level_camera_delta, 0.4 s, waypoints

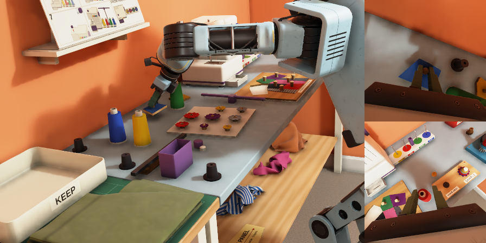R 496 373 1956, -38 76 52, 82 0 58, 36. L -154 496 1555, -54 82 20, 35 0 94, 14. Base. Camera 551, -3 35 94, 100 10 0

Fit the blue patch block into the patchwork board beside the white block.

R500500500 L578457498500549500486 B500500500
